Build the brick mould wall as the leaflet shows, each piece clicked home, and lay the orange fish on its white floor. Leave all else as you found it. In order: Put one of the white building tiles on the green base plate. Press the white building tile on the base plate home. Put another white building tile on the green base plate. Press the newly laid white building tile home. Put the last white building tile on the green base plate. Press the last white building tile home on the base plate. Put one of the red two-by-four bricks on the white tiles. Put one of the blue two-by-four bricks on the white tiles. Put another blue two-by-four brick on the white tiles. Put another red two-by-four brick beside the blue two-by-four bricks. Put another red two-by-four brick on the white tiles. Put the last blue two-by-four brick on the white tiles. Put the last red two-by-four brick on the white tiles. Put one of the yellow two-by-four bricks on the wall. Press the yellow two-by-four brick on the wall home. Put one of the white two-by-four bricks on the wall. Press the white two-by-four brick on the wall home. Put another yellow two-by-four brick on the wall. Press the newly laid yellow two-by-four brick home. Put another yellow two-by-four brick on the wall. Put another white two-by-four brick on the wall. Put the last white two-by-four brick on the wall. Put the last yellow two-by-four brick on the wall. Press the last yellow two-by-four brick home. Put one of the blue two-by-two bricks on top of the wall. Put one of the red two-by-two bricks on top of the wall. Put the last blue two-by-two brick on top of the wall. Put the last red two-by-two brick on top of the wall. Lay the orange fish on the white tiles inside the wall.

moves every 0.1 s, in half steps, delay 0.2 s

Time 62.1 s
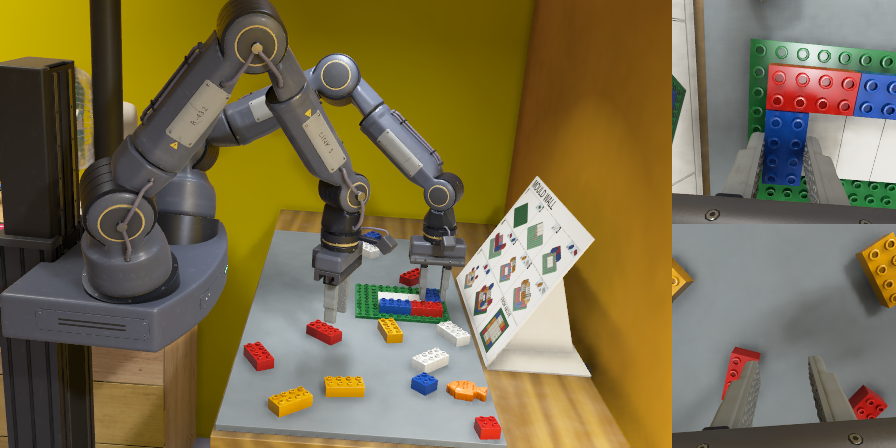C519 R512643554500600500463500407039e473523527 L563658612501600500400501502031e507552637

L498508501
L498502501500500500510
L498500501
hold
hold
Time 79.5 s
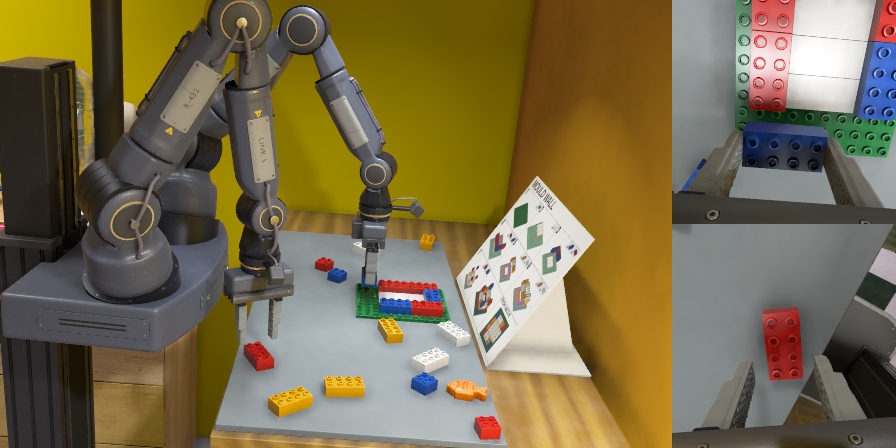C519 R478653546500600500412500453048e466518539 L530651621500600499497499400063e489528632

R498504501
R499504502
hold
hold
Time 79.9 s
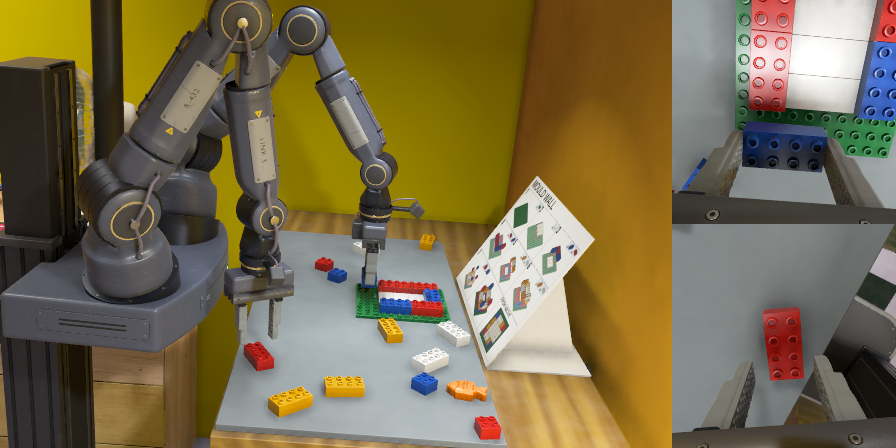C519 R478653546500600500412500453048e466518540 L530651621500600500498500400063e489528631

hold
L500508500
L504516499
L504520499
L504520499
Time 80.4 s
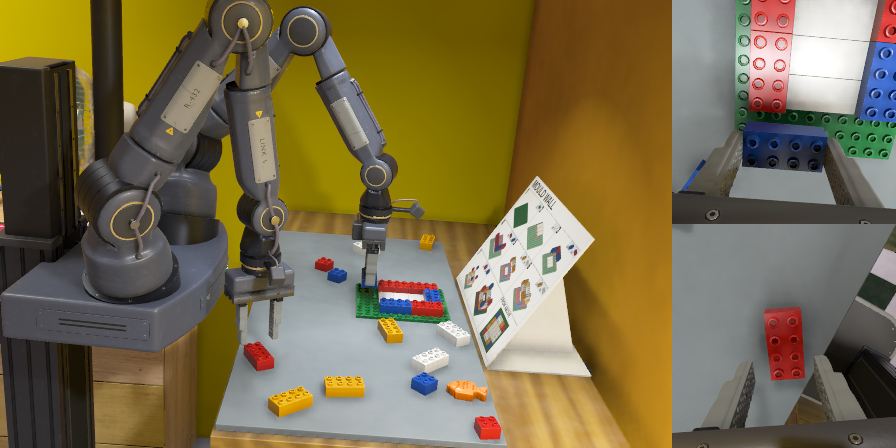C519 R479653547500600500412500453048e467518540 L531652621500600500497500400063e489528631

L504518501
L502516501
L500514500
L498514499
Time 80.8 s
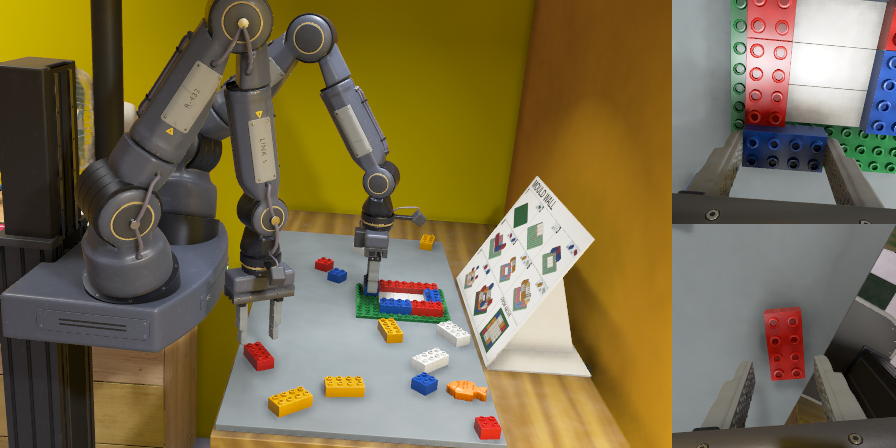C519 R479653547500600500412500453048e467518540 L532656621500600500497500400063e492531631

L498516499
L498520499
L498520499500500500500
hold
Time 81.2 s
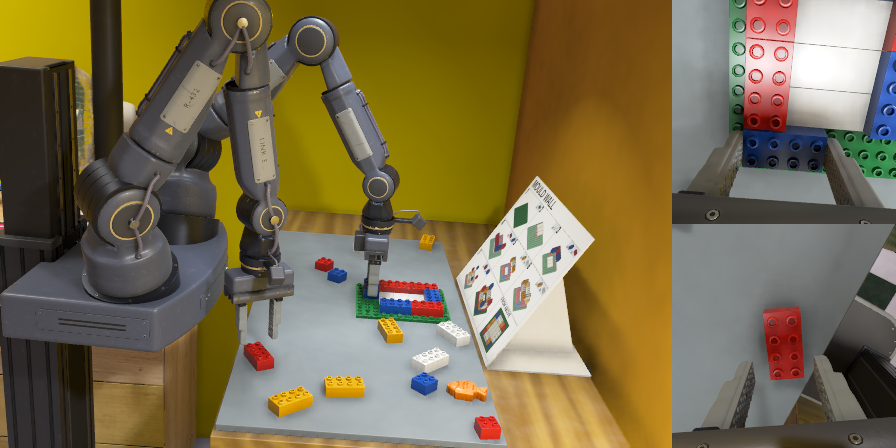C519 R478653546501600500412501453048e467518540 L532658621500600500498500400063e493533630

hold
R496514501 L498508499
R496526501 L498502499500500500510
R496530499 L498500499
R496526499500500500470
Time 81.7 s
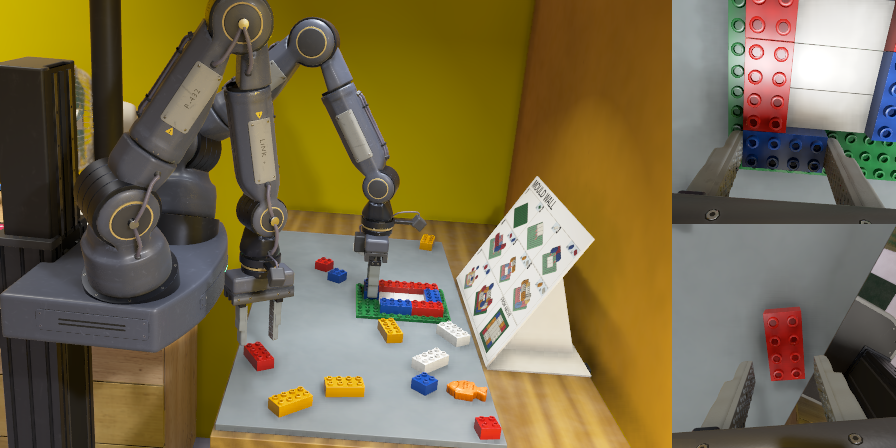C519 R478654547501600500412501453048e468519541 L532658621500600500498500400063e494533630

R496518499
R498510501
hold
R498504499 L498500499
